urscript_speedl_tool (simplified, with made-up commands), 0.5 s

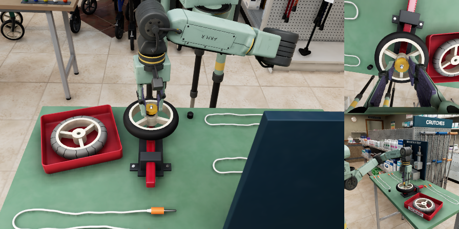R -26 548 624, 0 100 0, -97 0 -23, 33. Camera 670, 4 68 73, 100 -6 0

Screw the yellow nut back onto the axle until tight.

speedl(in_tool([0.001, 0.001, 0.000, 0.00, 0.00, 2.09]), a=5)
rq_move(194)
